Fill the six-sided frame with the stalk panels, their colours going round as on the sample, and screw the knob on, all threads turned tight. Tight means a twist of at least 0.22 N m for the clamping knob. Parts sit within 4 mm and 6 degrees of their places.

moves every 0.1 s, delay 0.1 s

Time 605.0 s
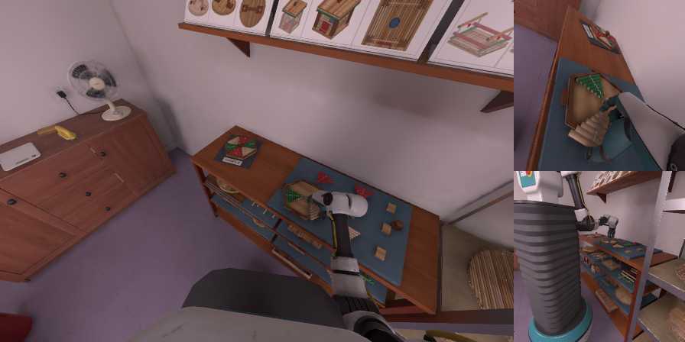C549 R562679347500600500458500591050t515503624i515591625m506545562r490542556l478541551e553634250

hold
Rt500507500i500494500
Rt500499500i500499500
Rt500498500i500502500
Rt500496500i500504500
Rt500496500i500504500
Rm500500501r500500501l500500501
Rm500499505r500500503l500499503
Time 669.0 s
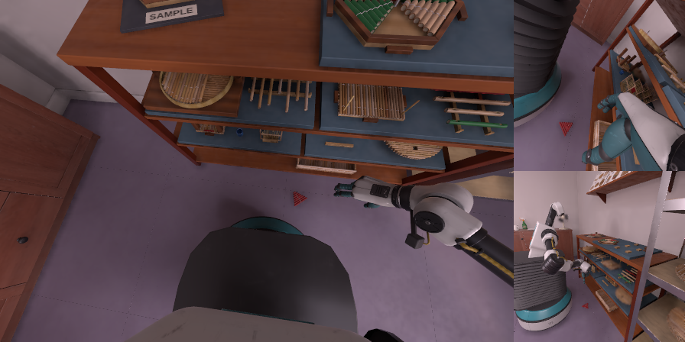C574 R569650268500600500410501544086t515497624i524597625m506597626r490540566l478539560e618565194

R497531494496500501500e509502528
R497522495497500501500e505505518
Re503498511
hold
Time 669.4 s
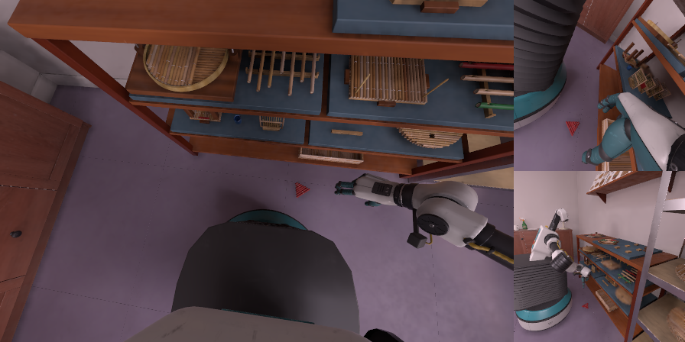C578 R567649260500600495410502544086t515497624i524597625m506597626r490540566l478539560e621552198

hold
hold
hold
R505504500501505502500e499503496
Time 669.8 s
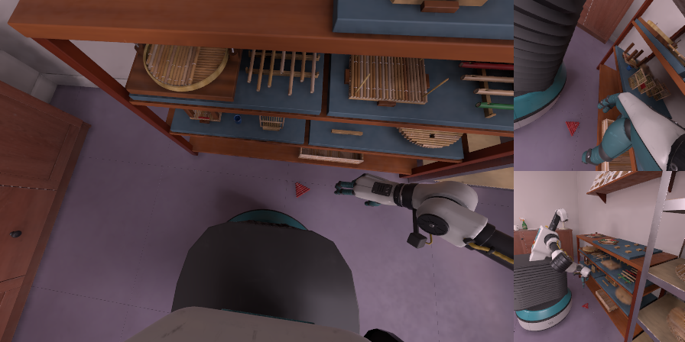C577 R567649261500600495410502544086t515497624i524597625m506597626r490540566l478539560e621552198

R511511502502511504500e497510488
R519519504503519507500e494518480
R526524506504525508500
R531527506506528508500
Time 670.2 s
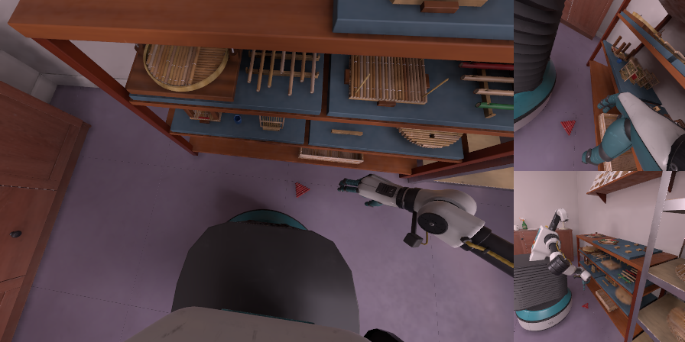C577 R573655263492600499420494559086t515497624i524597625m506597626r490540566l478539560e620556194

R533528504506529507500
R536529502507530505500
R537529500506530504500
R538529497506529503500
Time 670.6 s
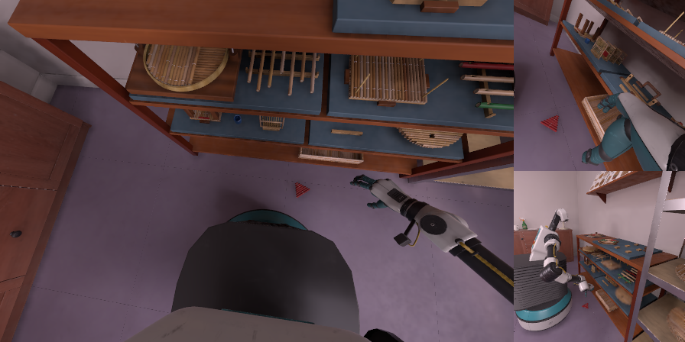C577 R586667265485598512451482585086t515497624i524597625m506597626r490540566l478539560e615567184

R537529494505530502500
R536530490505530501500e476529483
R534531487504529500500
R532532483503529499500
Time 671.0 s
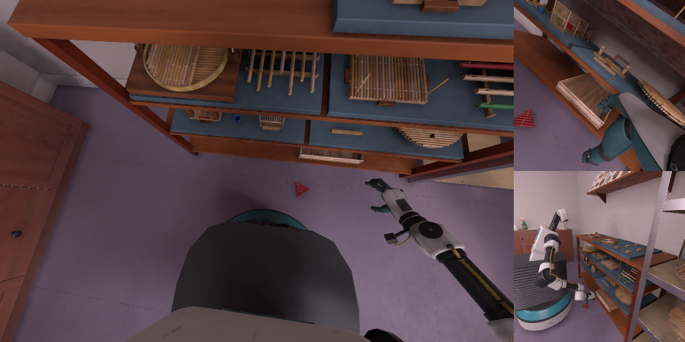C577 R601680263489596524490474596086t515497624i524597625m506597626r490540566l478539560e606578176

R528532481502529500500
R524535478500529500500
R519536477499529500500
R513538475497528500500
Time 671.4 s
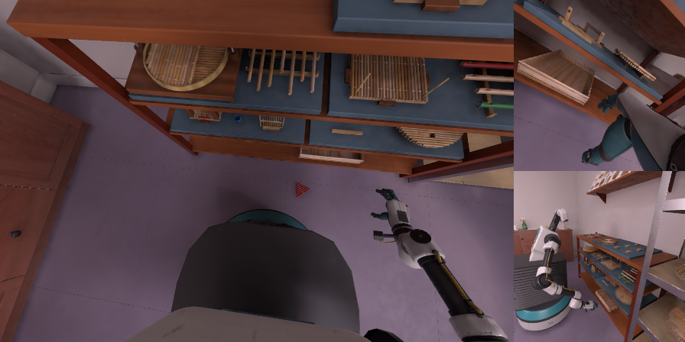C577 R613694256499596528528473592086t515497624i524597625m506597626r490540566l478539560e596589171

R507539473496528501500
R499539474495527502500
R492538475494525503500
R486537478494523503500
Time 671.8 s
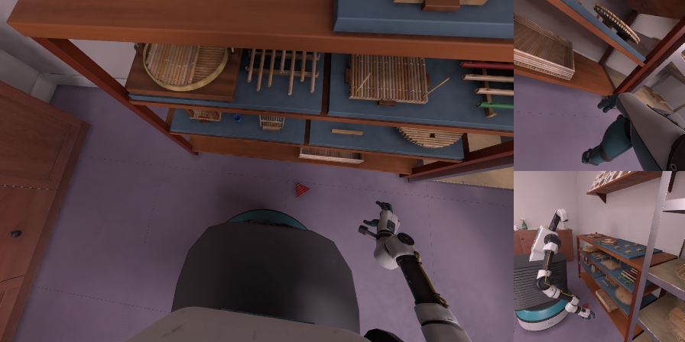C577 R615710246507597522561479576086t515497624i524597625m506597626r490540566l478539560e585600172

R480537480493522504500
R473535483492521505500
R469532486492519506500
R465529489492517507500
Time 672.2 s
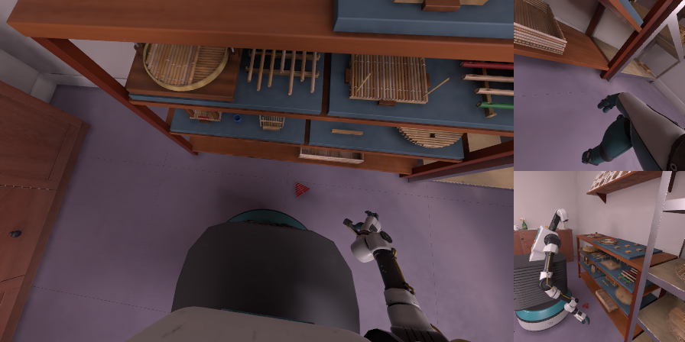C577 R606725237505599510583490555086t515497624i524597625m506597626r490540566l478539560e574610177

R464526493492515507500
R465521496493512507500
R470516498495509506500
R477510499496507505500
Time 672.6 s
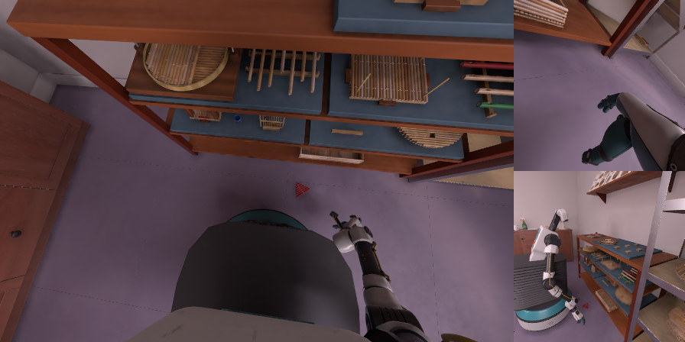C577 R592736234497600500592503539086t515497624i524597625m506597626r490540566l478539560e565616183

R484506500497505503500
R492502500
hold
hold
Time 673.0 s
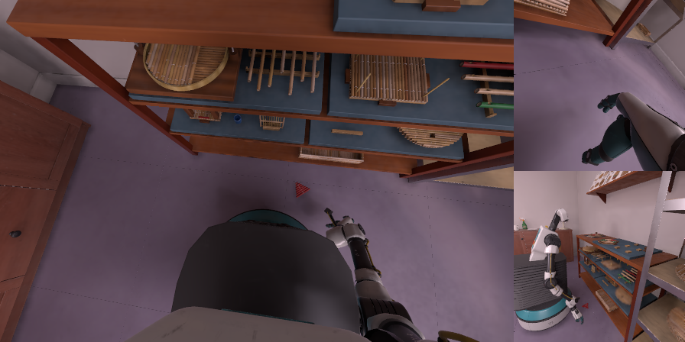C577 R587738234493600497594507533086t515497624i524597625m506597626r490540566l478539560e561618187

hold
hold
hold
R501498499
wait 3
B502503503
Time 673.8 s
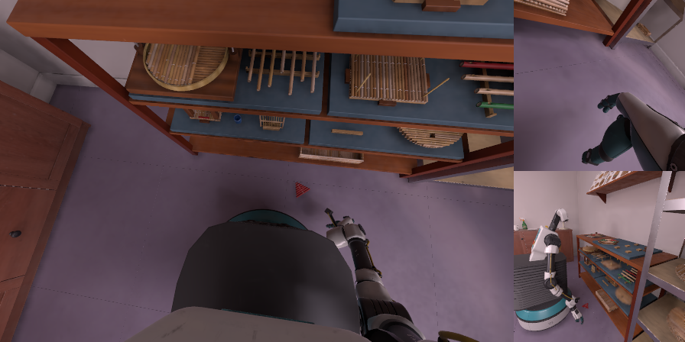C577 R587738234493600497594508533086t515497624i524597625m506597626r490540566l478539560e561618186

B509512512
B518524524
B526536534
B532544542
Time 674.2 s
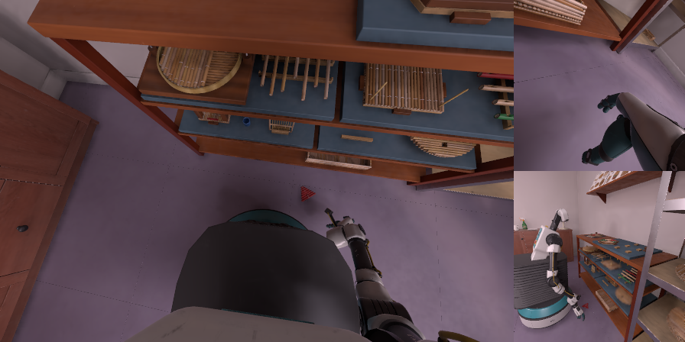C577 R586739234493600497594508533086t515497624i524597625m506597626r490540566l478539560e562618184

R500498500 B534547545
B532544543
B528538537
B521529528
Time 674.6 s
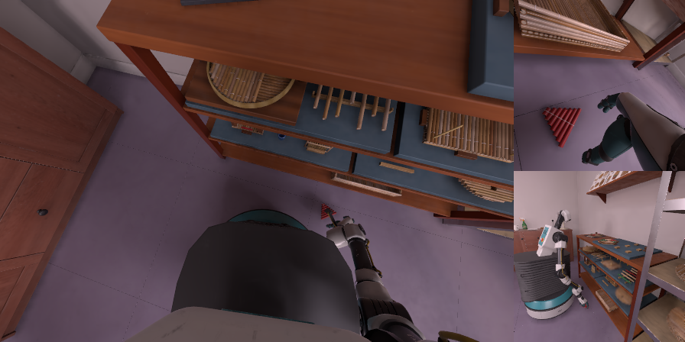C578 R587738233493600497594507533086t515497624i524597625m506597626r490540566l478539560e564618183

B512516516
hold
hold
hold
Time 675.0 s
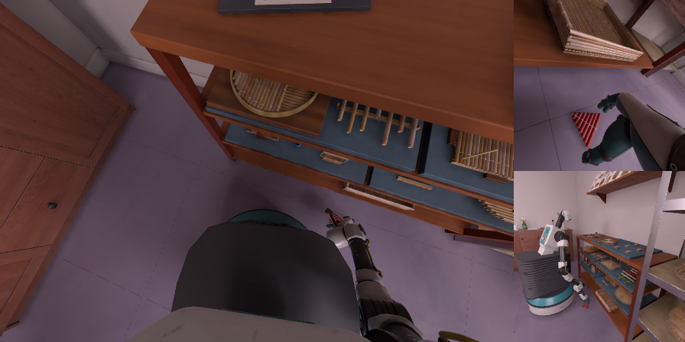C578 R587738233493600497594507533086t515497624i524597625m506597626r490540566l478539560e562618186

hold
hold
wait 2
Rt502508500i498506498m498494500r500498499l501498499
Rt502513502m497494500
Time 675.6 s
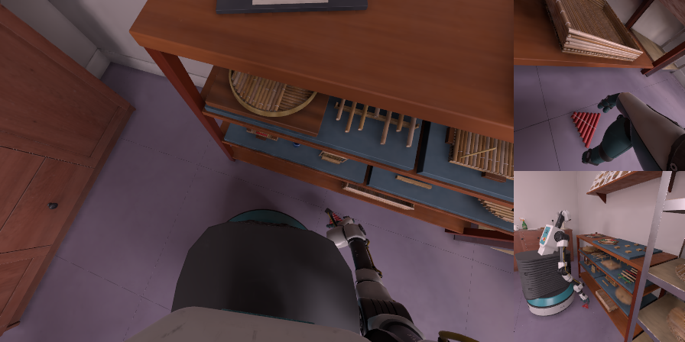C577 R587738234493600497594507533086t515497624i524597625m506597626r490540566l478539560e561618186

Rt501511501i499506498r500498499
Rt500511501i500506498m499494500r500498499l501499500
Rt501511500i500506498m500494499r500498499
Rt501511500i500506498m501494499r500498499
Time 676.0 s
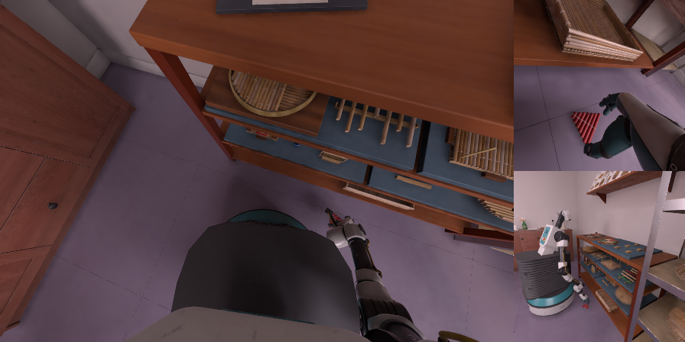C577 R587738234493600497594507533073t516509626i522604623m503590626r490538565l479537559e561618186

Rt501511500m501494499r500498500l501499501
Rt501511499i500503499m501494499
Rt502511499m500494499
Rt502511499i500502500m500494499r500499501l501499501
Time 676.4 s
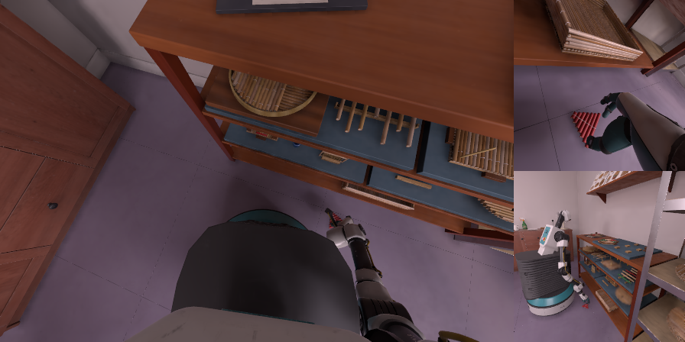C577 R587738234493600497594507533059t518523626i522610621m504582624r491535565l480536559e561618186

Rt502511499i500502500m500494499
Rt501509498i500502499m500494498r500499501
Rt501505499i500504498m500494498r500499501l501500501
Rt501511497i501506497m499497501r500499501l501500501
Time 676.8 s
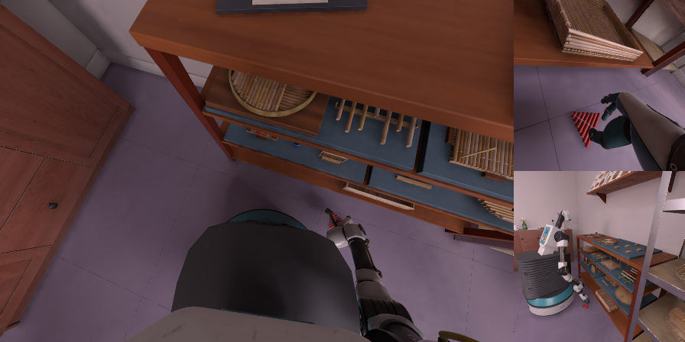C577 R587738234493600497594507533043t520536624i522613621m504575623r491534566l480535560e561618186

Rt501510497m499495499r500499501
Ri501506497m500495498l501499501
Ri501505497m501495498r500499500
Rt500502500i501505497m501495498
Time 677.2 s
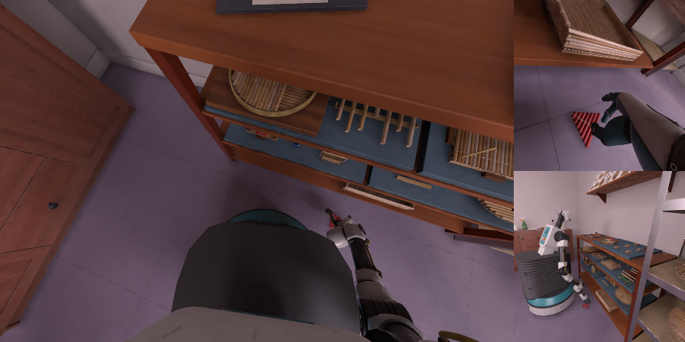C577 R587738234493600497594507533033t521546621i523619618m503569621r491533567l480534561e561618186

Ri500504497m501495498l501500501
Ri500505497m500495498
Rm500495497
Rm500495497
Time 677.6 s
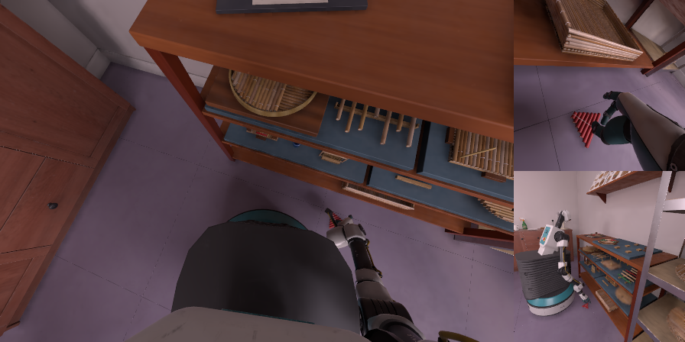C577 R587738234493600497594507533031t521548621i523626614m505563619r491533568l481533562e561618186

Rt500499500i500501499m500495497
Ri500502499m500495497
Rm500495497
Rm500495497
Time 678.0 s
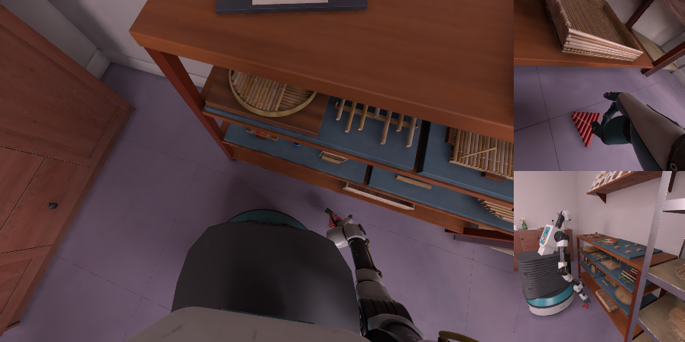C577 R587738234493600497594507533030t521548621i524627613m505557615r491533568l481533562e561618186

Rt499492502i499496503m500497500r500500504
Rt500493502i499498502m500496497
Rt500489503i499495504m500496497r499500504
Rt500489503i501495504m500496497r499501504
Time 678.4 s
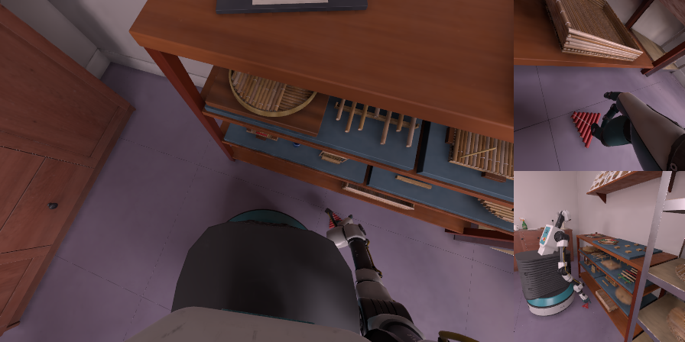C577 R587738234493600497594507533032t520542623i523627613m505552613r491533571l481533562e561618186

Rt499490502i503494504m500496497r499501504
Rt499491501i503494504m501496497r499501504
Rt499492500i503494503m501496496r499501504
Rt499492500i503494503m501496496r499501504
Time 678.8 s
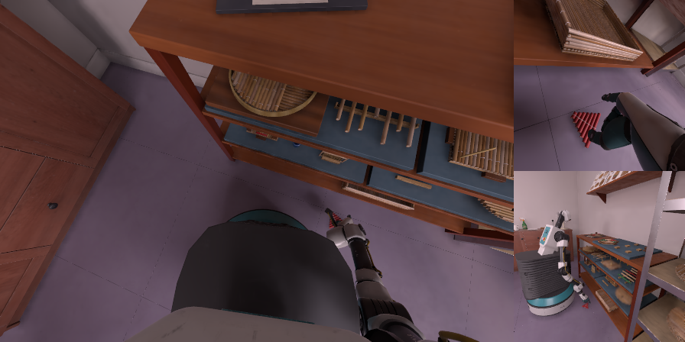C577 R587738234493600497594507533037t520531625i525620618m505546609r490533575l481534563e561618186

Rt499493500i503494503m501496496r499501504
Rt499492500i502494502m501496496r499501504
Rt499492500i501494502m500497496r500502504
Rt499492500i500494502m500497496r500502504
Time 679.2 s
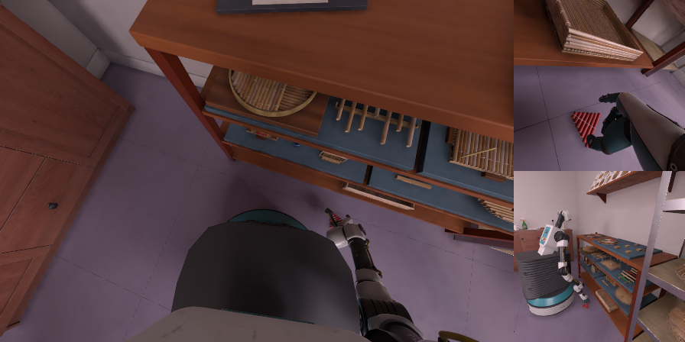C577 R587738234493600497594507533040t519522625i529612622m506541604r489534580l481534563e561618186

Rt499491500i500494502m500497496r500502504
Rt499492500i499494502m500497496r500502504
Rt499492499i499494502m500497496r500502504 B502498500
Ri499494502m500497496r500502504 B507493500
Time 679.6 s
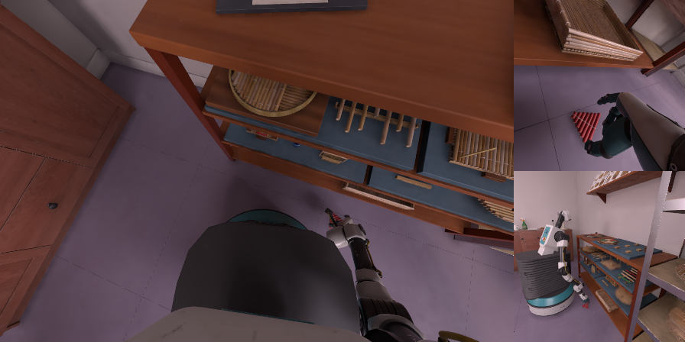C577 R587738234493600497594507533045t517512625i529604624m506538599r489537585l481534563e561618186

Ri499494502m500497496r500502504 B512488500
Ri499494501m500497496r500502504 B510490500
Ri499494501m500497496r500503504
Ri500494501m500498496r500503504
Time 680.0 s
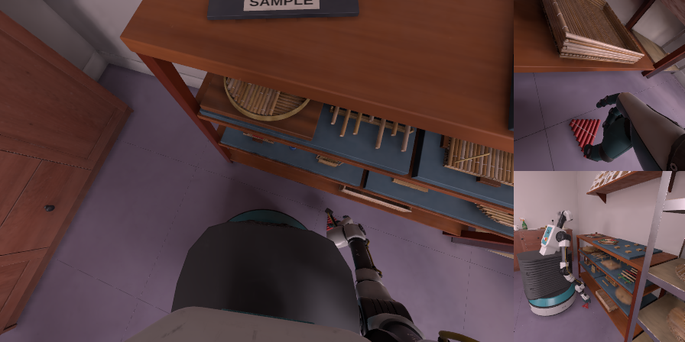C577 R586739233493600497594508533044t517507624i527597626m506534594r489539590l481534563e561618186

Ri500494501m500498496r500503504
Ri499494501m500498496r500503503
Ri499494500m500498495r500503503
Ri499494500r500503503
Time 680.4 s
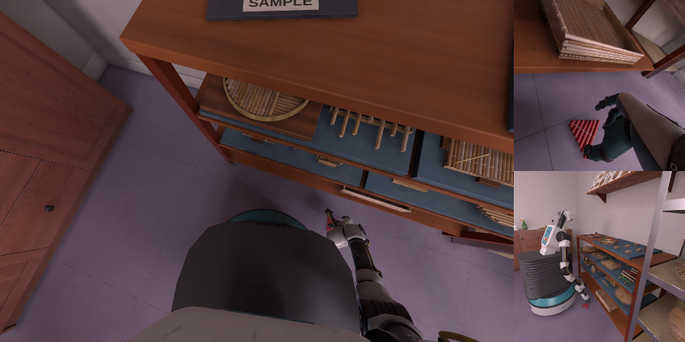C577 R587738234493600497594507533039t517506624i527589627m506532589r489543595l481534563e562618186

Ri499494500m500499496r500503503
Ri499494500r500503503
Ri499494500m500500498r500503503
Ri499494500m500500498r500504503
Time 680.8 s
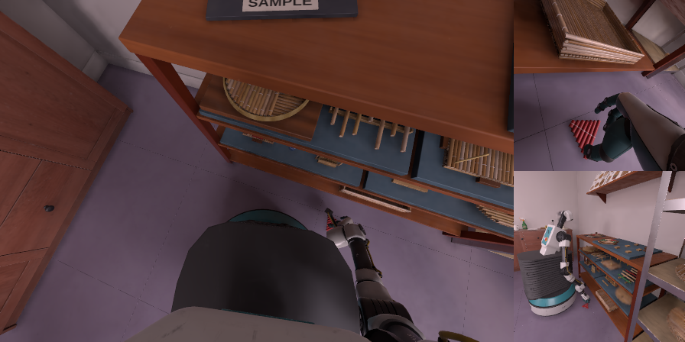C577 R587738234493600497594507533034t517507624i525581627m506530584r489547599l481534563e561618186

hold
R499499500499498500500i500495500r500503502
R498501499498495500500i500495500m500501499r500503502
R497502498497493500500r500503502
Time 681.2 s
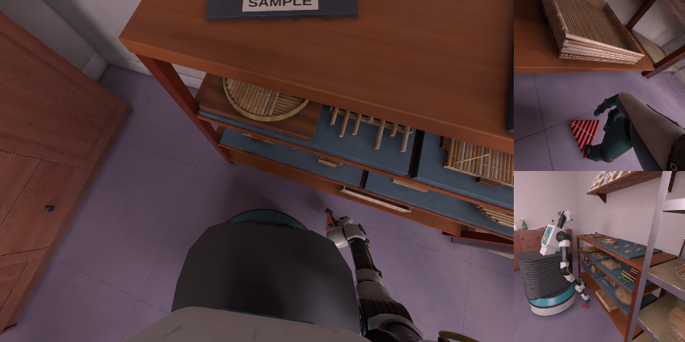C577 R587738234493600497594508534032t517507624i524576627m506530582r489550601l481534563e561618186

R496503498496493500500i499496499r500503502
R496503498496493500500i499496499m500500498r500503502
R496503499496492500500i499496499r500503502
R496503498497492501500i500496499r500503502
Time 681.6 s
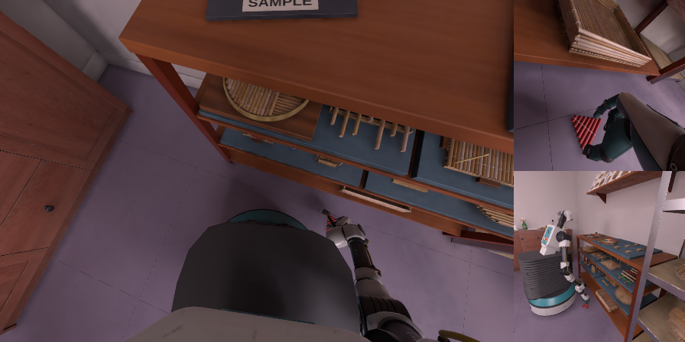C577 R586740233494599491590510542029t517507624i524570627m506531581r489554604l481534563e561618188

R496502499497493501500i500496499m500501499r500503502
R496502498496493500500i500496499r500503502
R496503498496492500500i499496499m500501499r500503502
R496503498496492500500i499496499r500503502
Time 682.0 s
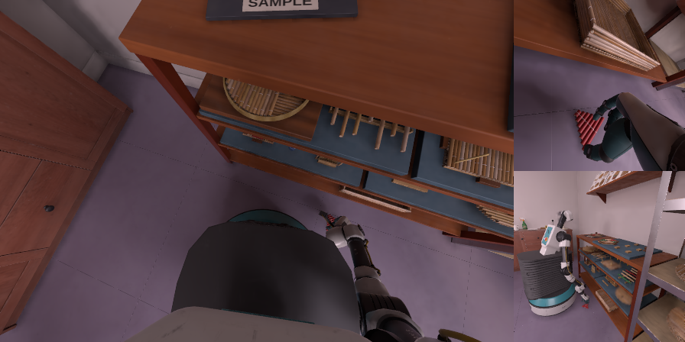C577 R584742232494599485585513551027t517507624i524565626m506532579r489558606l481534563e561619189

R496503498497493500500i499496499m500500499r500503502
R496503498497493500500i500496499r500503502
R496503498496493501500i500496499m500501499r500503502
R496502498496492501500i500496499r500503502
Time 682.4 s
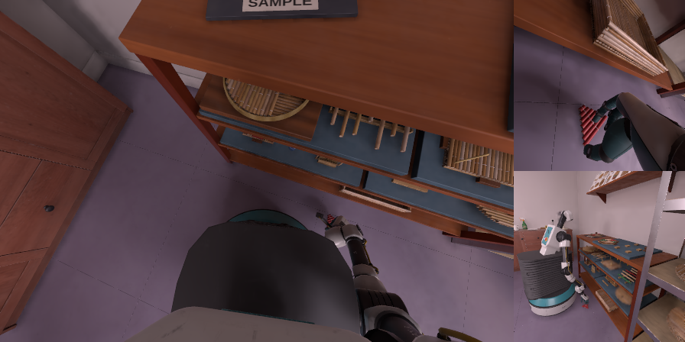C577 R583744231496598480579515559025t517507624i523560624m506532578r489561609l481534563e560619191

R497502498496492500500i499496498m500501499r500503502
R497502498497494500500i499496498m500500498r500503501
Ri499496498r500504501
Ri500496498m500500498r500504501
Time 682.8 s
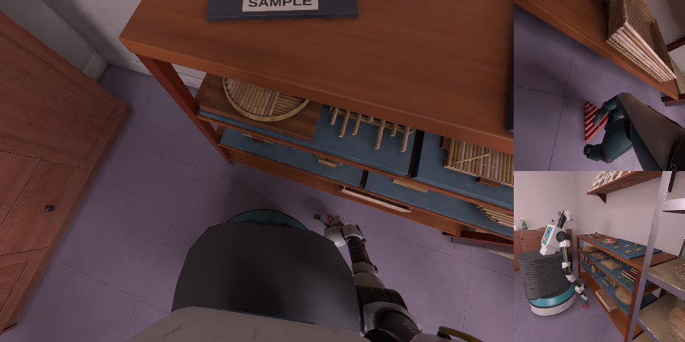C577 R581745230498597474573519566023t517507624i522555622m506533577r489565611l481534563e560620193

Ri500496498m500501499r500504501
Ri500496498r500504501
Ri499496498m500501499r500504501
Ri499496498r500504501
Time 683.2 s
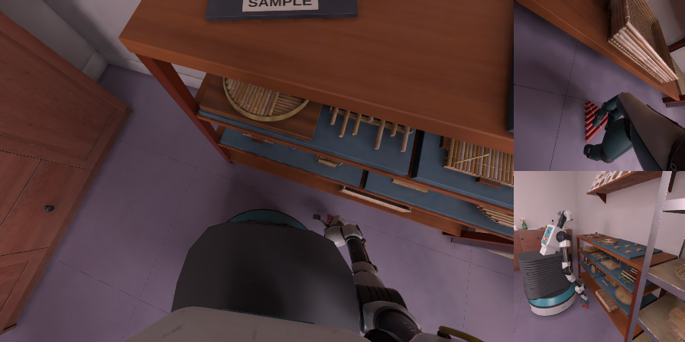C577 R581745230497597474572520566021t517507624i522550620m506534575r489570612l481534563e560620193

Ri499496498m500501499r500504501
Ri500496498m500501499r500504501
Ri500496498r499504501
Ri500496498m500501499r499504501
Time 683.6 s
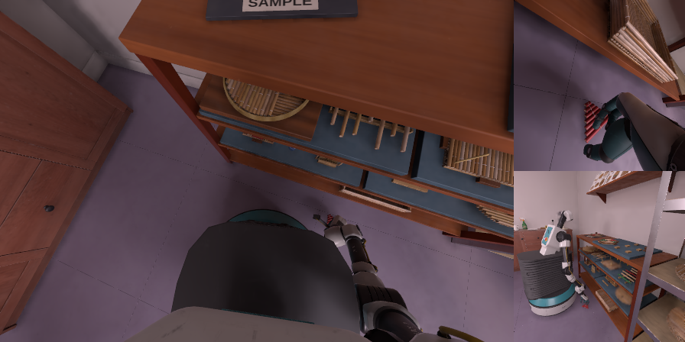C577 R581745230497597474572520566019t517507624i521545618m506535574r489575614l481534563e560620193

Ri499496498r500504501
Ri499496498r500504501
Ri499497497r500504501
Ri500497497r500504501
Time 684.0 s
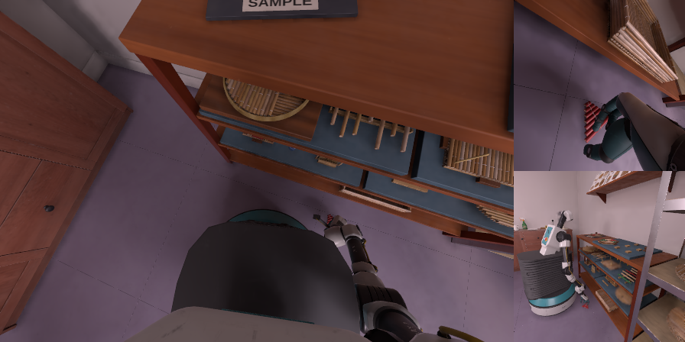C577 R581745230497597474572520566017t517507624i520541615m506536573r488580615l481534563e560620193

Ri500497498r500504500
Ri499497497r500504500
Ri500498498r500504500
Rt500501500r500504500
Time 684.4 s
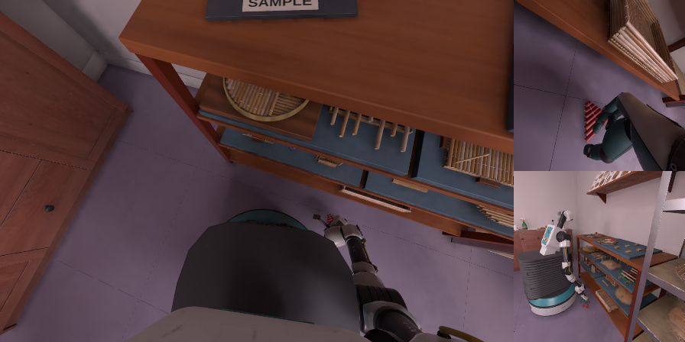C577 R581745230497597474572520566015t517507624i520537612m506536573r488585616l481534563e560620193

Ri500499498r500504500
Rr500504500
Rr500504500
Ri500499498
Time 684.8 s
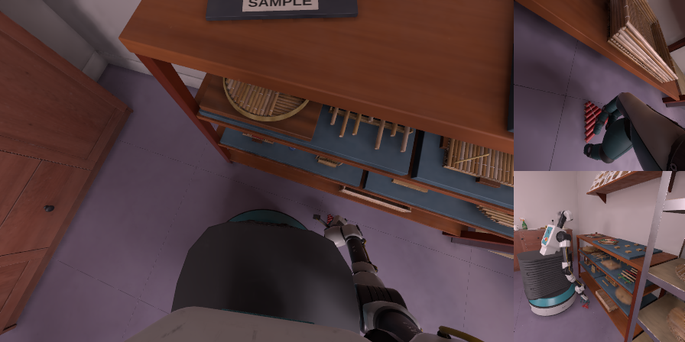C577 R581745230497597474572520566013t517507624i520535609m506536573r488589616l481534563e560620193

Rr500502500
hold
Rt500499500i500499498r500501501
hold
Rr500501501
Rt501500500i500499498r499502500
Rt502500500
Rt502500500r500502500
Rt502500500i500499498
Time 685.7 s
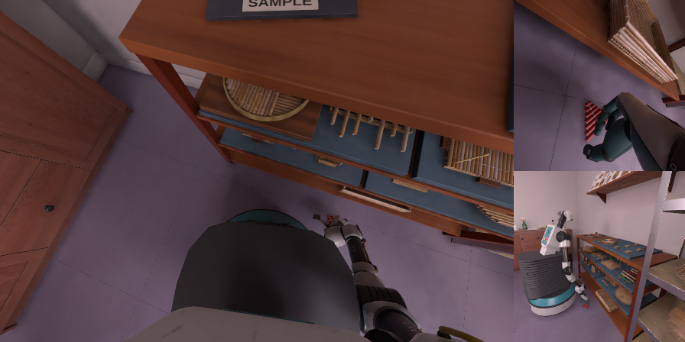C577 R581745230497597474572520566013t518506624i520532604m506536573r487595617l481534563e560620193

Rt502500500
Rt502500500
Ri500499498r500501501
Rt501500500
Rt501500500
Ri500500499r500502500
hold
Rt501502501i500500499
Rt501508501i499500499r500501500
hold
Rt501508501i500500499
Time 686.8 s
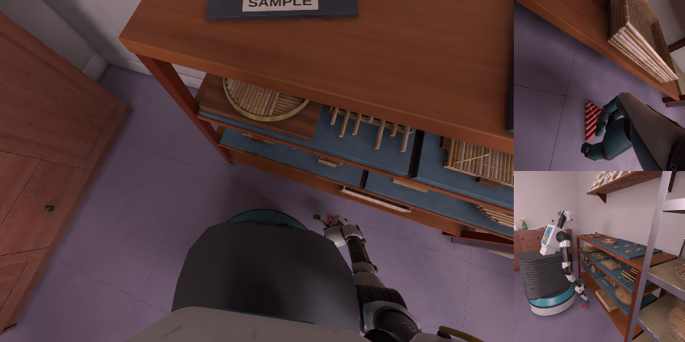C577 R581745230497597474572520566010t522508625i519531600m506536573r488598618l481534563e560620193

Rt501508501i500500499r500501500
Rt501508500
Rt500506500i500500498
hold
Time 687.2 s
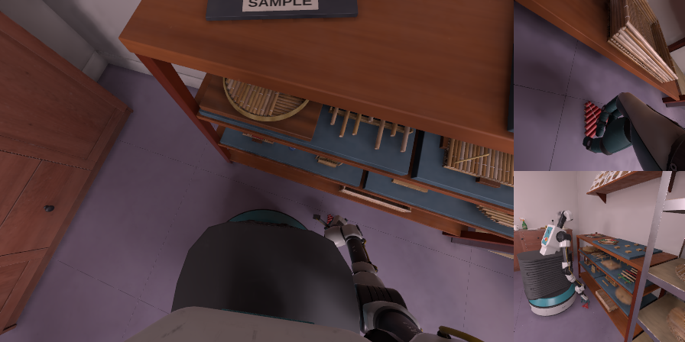C577 R581745230497597474572520566000t523518626i519531598m506536573r488599618l481534563e560620193

Rt500503500
Ri500499498
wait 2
Rt498503500i500500498r500502501
hold
Rt498502500i500500498
Ri500499497r500502500
Rr500503500
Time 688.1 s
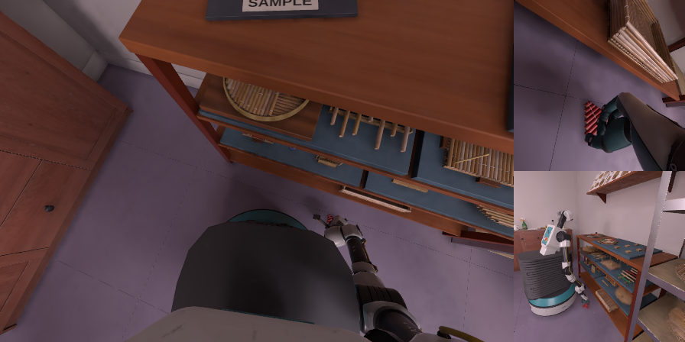C577 R581745230497597474572520566000t521524626i519531594m506536573r487603619l481534563e560620193

Ri500499497
Ri500499497r500502500
Rt497484501i500499497r499502500
Ri500499497
Rt497485500i500499497r500502500
Rt497490499r500502500
Rt498492499i500500498r500502500
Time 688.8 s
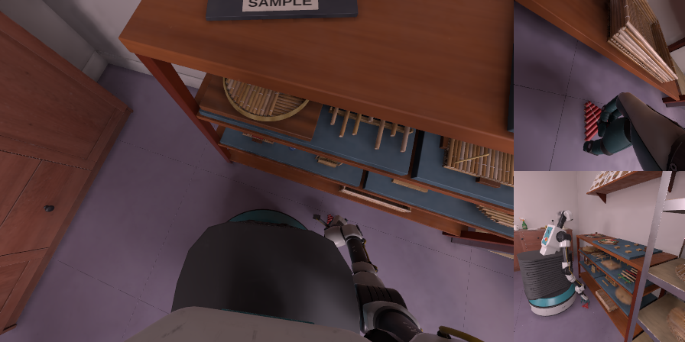C577 R581745230497597474572520566008t518510627i519530590m506536573r487606619l481534563e560620193

Rt498492499i500500498r500502500
Rt499493499i500500498r500502500
Rt499495499i500500498r500502500
Ri500500498r500502500
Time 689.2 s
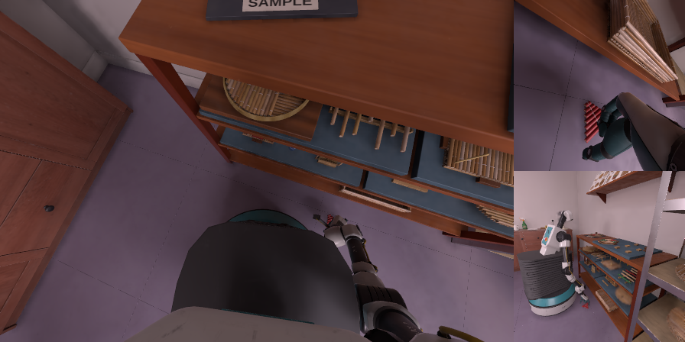C577 R581745230497597474572520566018t516500625i519530587m506536573r487609619l481534563e560620193

Ri500500498r500502500
Ri500500498r500502500
Rt500495499r500502500
Rt499496499i500501498r500502500
Rt500498499r500502500
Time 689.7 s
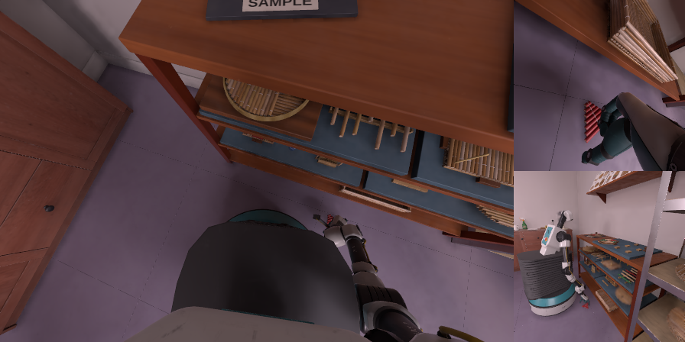C577 R581745230497597474572520566023t515495624i519530584m506536573r487612619l481534563e560620193

Rt500502500i500501498r500502500
Rt500501500i500500498r500503499
Rt500497500i500500498r500503499
Ri500500498r500503499
Rt500499499i500501498
Rt500501500
Rt500501500i500501499
Rt499496499i500501498
Rt499497499
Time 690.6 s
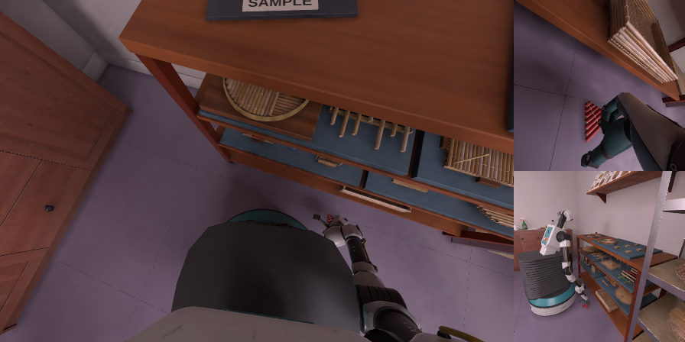C577 R581745230497597474572520566026t515493624i519532579m506536573r487618617l481534563e560620193

Rt500501500i500500498
Rt501504501i500500498
Ri500500498
Rt500497500i500501498
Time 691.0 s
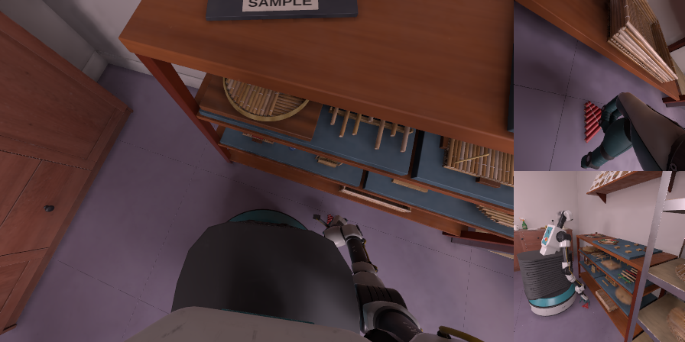C577 R581745230497597474572520566027t514492624i519532577m506536573r487618617l481534563e560620193

Rt499497499i500501498
Rt500500499i500501498
Rt500501500i500501498
Rt500497499i500501498
Rt500498500i500501498
